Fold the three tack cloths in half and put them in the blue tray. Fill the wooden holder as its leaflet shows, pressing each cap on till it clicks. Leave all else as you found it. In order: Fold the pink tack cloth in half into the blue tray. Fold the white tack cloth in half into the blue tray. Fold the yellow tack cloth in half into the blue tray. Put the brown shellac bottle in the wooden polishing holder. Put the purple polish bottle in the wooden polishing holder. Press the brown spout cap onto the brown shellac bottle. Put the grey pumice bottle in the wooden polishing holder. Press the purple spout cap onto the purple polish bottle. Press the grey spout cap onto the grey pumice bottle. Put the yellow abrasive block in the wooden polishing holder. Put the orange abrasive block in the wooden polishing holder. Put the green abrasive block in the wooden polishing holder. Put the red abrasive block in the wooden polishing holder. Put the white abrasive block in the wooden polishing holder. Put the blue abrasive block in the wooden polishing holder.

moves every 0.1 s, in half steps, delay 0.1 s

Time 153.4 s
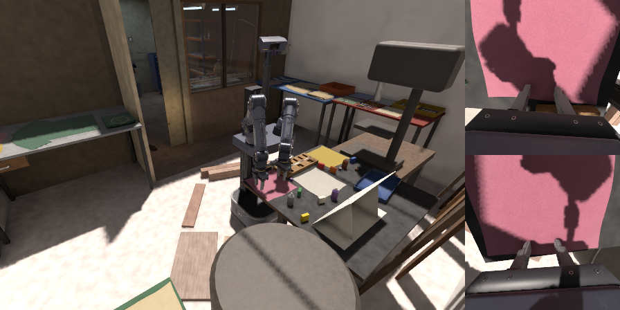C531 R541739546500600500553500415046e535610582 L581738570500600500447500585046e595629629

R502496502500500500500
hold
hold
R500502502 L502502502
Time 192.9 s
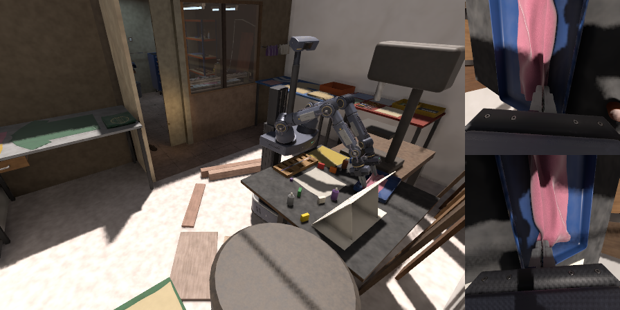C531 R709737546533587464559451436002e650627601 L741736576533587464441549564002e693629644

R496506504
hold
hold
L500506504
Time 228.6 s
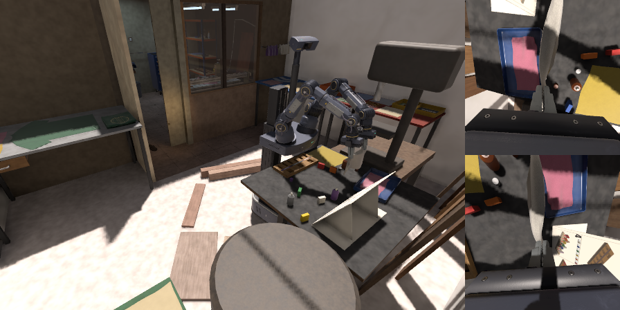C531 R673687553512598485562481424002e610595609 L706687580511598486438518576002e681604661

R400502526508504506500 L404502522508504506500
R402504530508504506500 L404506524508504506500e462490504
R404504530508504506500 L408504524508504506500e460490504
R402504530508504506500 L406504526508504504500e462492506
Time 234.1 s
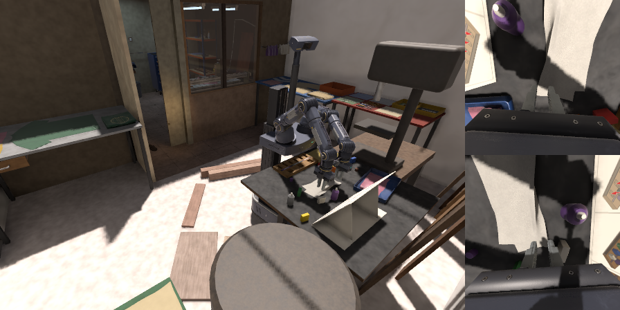C531 R632727531500600500548500412023e610613584 L668726555499600500443500582021e668648632

R491498521500540500500 L499498520498502500503
R491498523500540500500 L499498520498504500500
R489498523500538500503 L499496520
R491498523500538500500 L501498518500504500500
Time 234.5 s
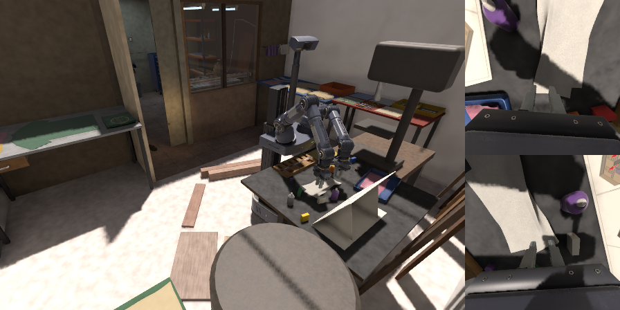C531 R630726534500600500524500403023e611611587 L668726558500600499445500584024e668643633

R491496521500540500500 L501498518500504500503
R491496521500540502500 L501498518
R489498523500538500504 L501498520500502500500
R489498521500538500500 L501498518500502500500
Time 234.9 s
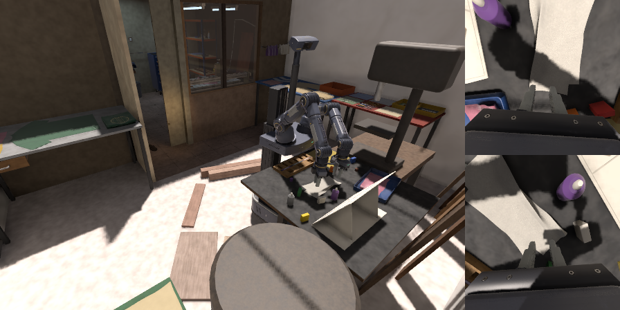C531 R628726539500600500492500400030e613609590 L668726562500600499447500585027e668637635

R489498523500540500500 L501496520500504500503
R491498521500538500500 L499496520500504500500
R491496521500538500503 L501496518500504500500
R489496521500538500500 L499500518
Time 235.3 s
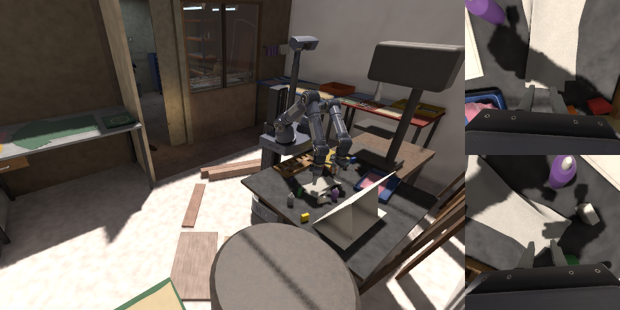C531 R626726543500600500468500405030e614607592 L668726565500600499449500586030e669634636

R491498523500540500500 L501498518500504500503
R491498523500540500500 L499498520
R491498523500538500504 L501498518500504500500
R491498521500538500500 L501498518
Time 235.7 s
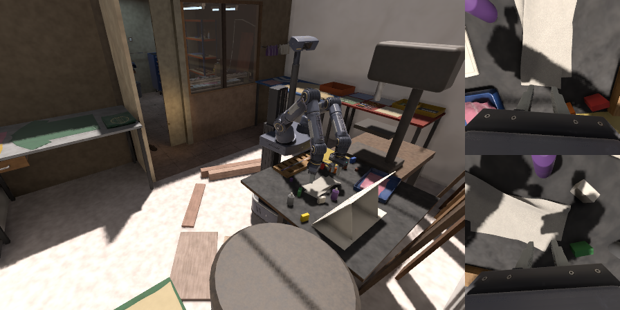C531 R623726547500600500440500420037e615605595 L668726568500600500452500588033e669630638

R491498521500540500500e517496515 L501498518500502500503
R489498521500538500500 L499498518500504500500
R489498523500538500503 L501496518
R489498523500538500500 L501496520500504500500
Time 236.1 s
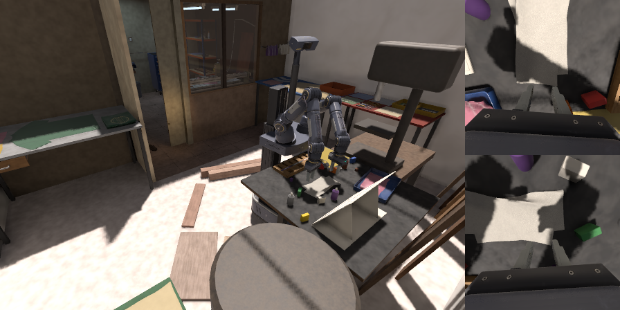C531 R621726552500600500420500440040e617604598 L668726572500600500454500589036e670627640

R493496518500530502500 L501498516
R497498510500516502500
hold
hold
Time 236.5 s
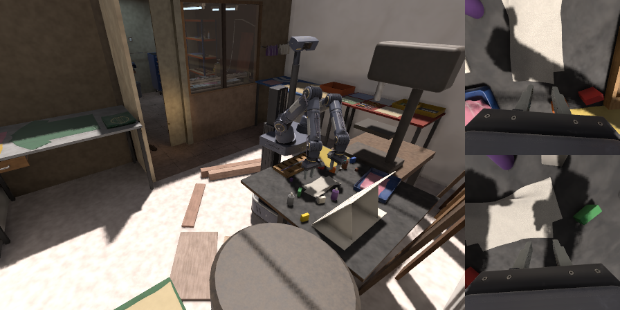C531 R620726554500600500410500455040e619603600 L668726574500600500455500589036e670626641

hold
R498514504500492500497 L498504502
R496532504500486500496 L498510502e490508495
R496542502500484500500 L498514502
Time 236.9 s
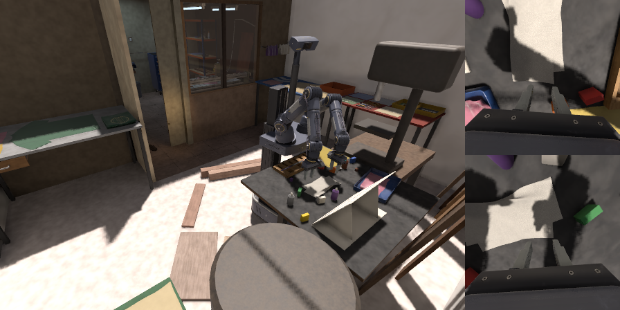C531 R620728554499600500412500452040e619605597 L668727574500600500455500589036e669626640

R498542502498484500500 L498512502
R498540502498484500500 L498512504
R498538504500484500500 L498512504500500500497
R498528502 L498514502
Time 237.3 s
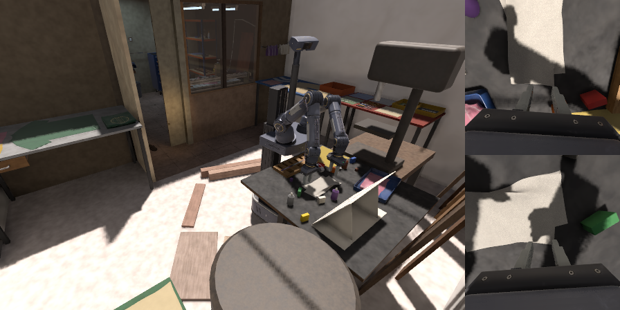C531 R619737554499600500418499442036e619610591 L667730574500600500455500589036e668628639

R500514502500496498500 L498512502
R500508502498498498497 L498512502
R500508504500500500500 L498512504
hold
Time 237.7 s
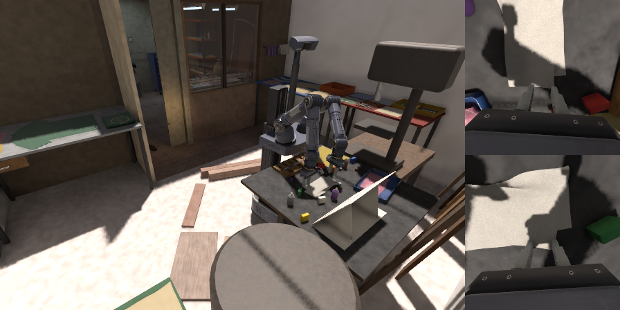C531 R619741554500600500420500439036e618612589 L667732573500600500455500589033e668629639

L500502502
hold
hold
hold
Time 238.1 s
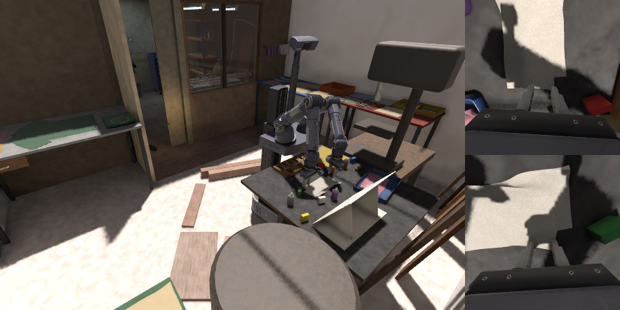C531 R619741554500600500420500440034e618612589 L667733574500600500455500589033e668630638

hold
R498504502500500500490
hold
hold
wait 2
